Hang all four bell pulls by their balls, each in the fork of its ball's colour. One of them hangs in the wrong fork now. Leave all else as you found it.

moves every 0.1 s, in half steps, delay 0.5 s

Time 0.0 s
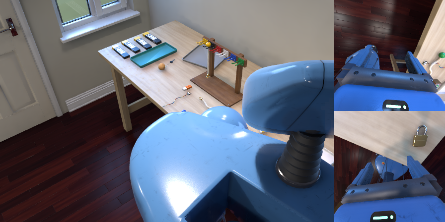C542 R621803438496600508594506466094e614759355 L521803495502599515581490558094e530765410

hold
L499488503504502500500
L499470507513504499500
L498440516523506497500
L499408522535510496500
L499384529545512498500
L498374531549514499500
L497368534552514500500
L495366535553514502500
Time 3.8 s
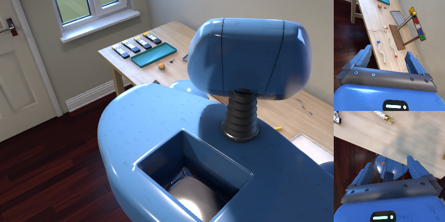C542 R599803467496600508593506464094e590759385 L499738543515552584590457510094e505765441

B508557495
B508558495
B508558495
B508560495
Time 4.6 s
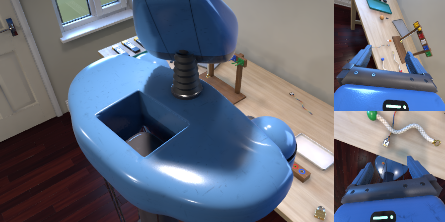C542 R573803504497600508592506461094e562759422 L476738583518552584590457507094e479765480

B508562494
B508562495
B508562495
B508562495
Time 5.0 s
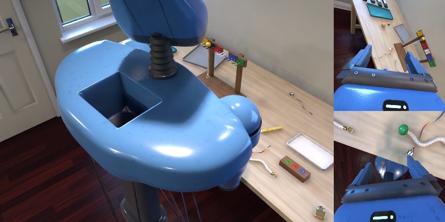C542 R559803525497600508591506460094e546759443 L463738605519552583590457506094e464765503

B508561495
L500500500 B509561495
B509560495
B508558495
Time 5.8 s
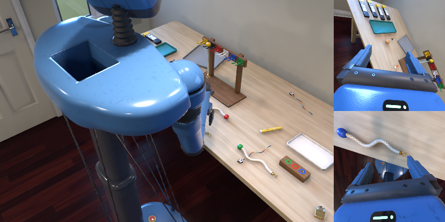C542 R531803569497600509590506457094e516759487 L437738652522552583590457503094e436765550

B507550496
B507549496
B506547496
B506544496
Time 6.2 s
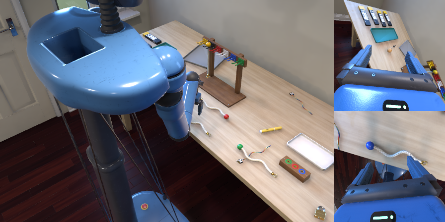C542 R518803590497600508589506456094e502759508 L426738675523552582590457502094e423765572

B506541496
B505538497
B504536497
B504533497
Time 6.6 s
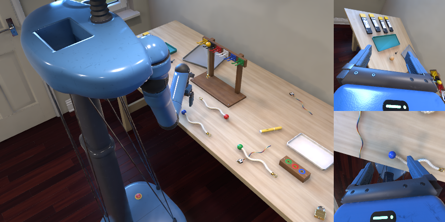C542 R508803609497600509589506454094e490759527 L416738694524552582590457501094e412765592

B504530497
B504527498
B504524498
B503521498
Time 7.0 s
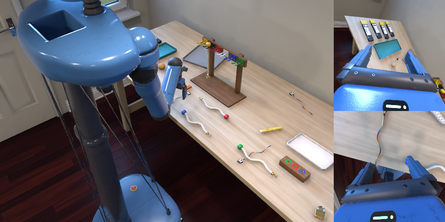C542 R499803624498600508588506453094e481759542 L409738711525552582590457500094e403765608

B502518499
B502515499
B501512499
B501508499
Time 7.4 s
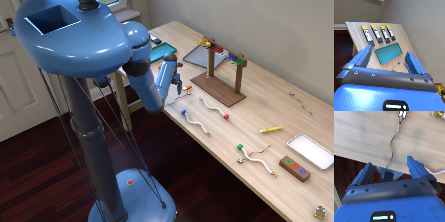C542 R493803635498600509588506453094e474759554 L403738723526552582590457499094e397765620

B501504500
hold
hold
hold
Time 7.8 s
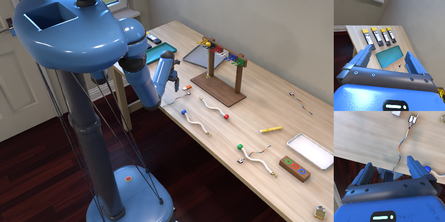C542 R489803642498600509588506452094e470759561 L400738730526552581590457498094e393765627

hold
hold
hold
hold
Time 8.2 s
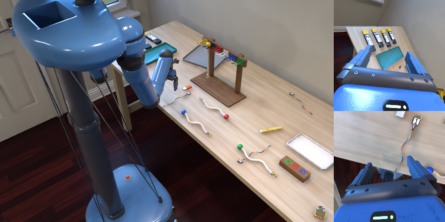C542 R488803644498600509588506452094e469759563 L399738732526552581590457498094e392765629

hold
R507482491501506497461 L518498492497498493460
R517462480504514494500 L543500484493494483460
R537442460506524489500 L573502473486488471460
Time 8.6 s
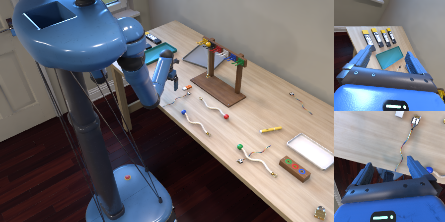C542 R488803644498600509588506452094e469759563 L399738732526552581590457498094e392765629

R557430439506534484500 L602500463479484461500
R574434419507540482500 L621500457475482456461
R586446407507542480500 L626502455473480453500
R590456401509542481500 L628502454472480453500
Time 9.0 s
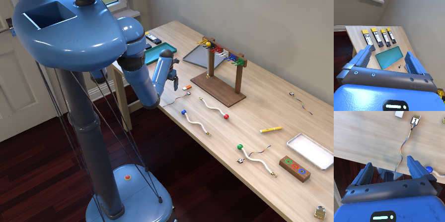C542 R489801643499600509587506451094e469759562 L401738731527552581589455499094e392765629

R592462400513540479500 L626502455470480454500
R594468399516540480500 L626502455468478455500
R595472397516540482500 L626504455469478457500
R594476395518540481500 L628504454468476459500
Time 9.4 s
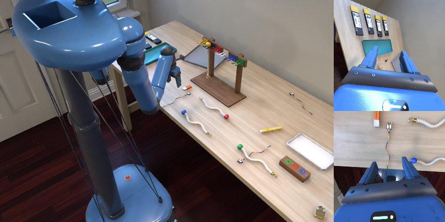C542 R500788631512598514573500432060e468762554 L421738724532556577574434517054e396765626

R594480395520538481500 L628502452466476460500
R596482394523538482500 L628502452464476461500
R595482397524536481500 L626504453465476463500
R592484400524534481500 L626504453464474465500
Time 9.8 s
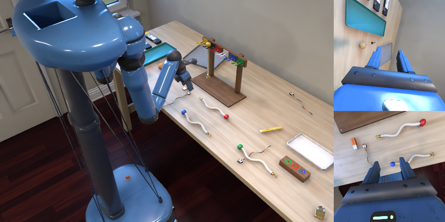C542 R520779609531594517549500413055e466765540 L449739714540560570543421544044e401765628

R585486408523532484500 L626504453462474466500
R562492430517524489500 L625504451463474468500
R539496458510514493500 L623504452463472470500
R521498478507506495500 L622504450462472471500
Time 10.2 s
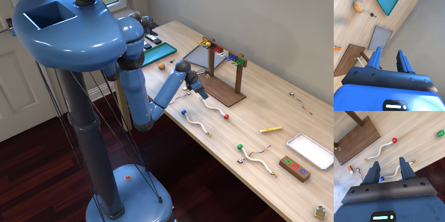C542 R541774585547586520522510403055e461766530 L478740703546564562509428568044e412762632

R511498489503504497500 L622506448462472473500
L614508447463472474500
L602510448465474478500
L570510460474480485500
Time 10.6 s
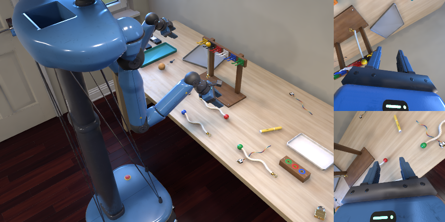C542 R558771566561576521502525403055e457766528 L505741692550568553477451584044e427758634

L539506475485488489500
L519504488491494493500
L507500497
L502500499
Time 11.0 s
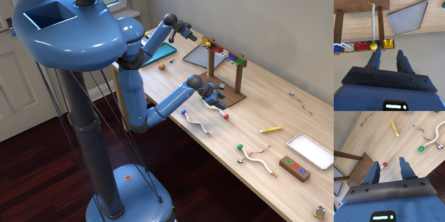C542 R561771563563574521499528404055e457766528 L532742681553571545451483585044e442750633

R500500500
hold
hold
L505506507
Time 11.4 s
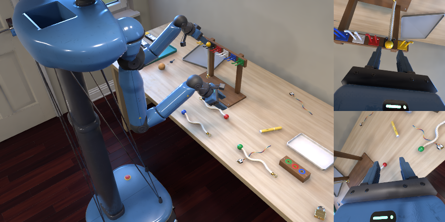C542 R561771563563574521499528404055e457766528 L543744674554573541441499580044e448746631

L511514511
L520522516
L526530521499500498500
L528534525
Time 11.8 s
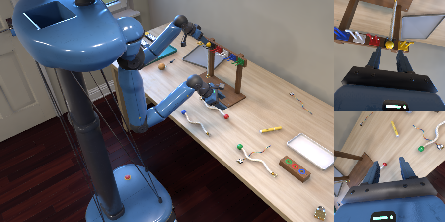C542 R561771563563574521499528404055e457766528 L543744674555573541441500581044e448746631

L527532523
L522524517
L514516512
L504508505
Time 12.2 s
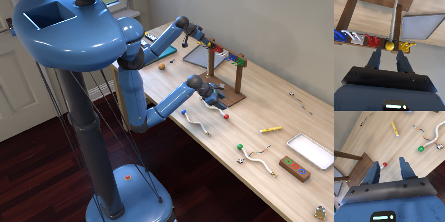C542 R561771563563574521499528404055e457766528 L546747676555573541441499581044e449746632

hold
L500498500
L500498500
hold
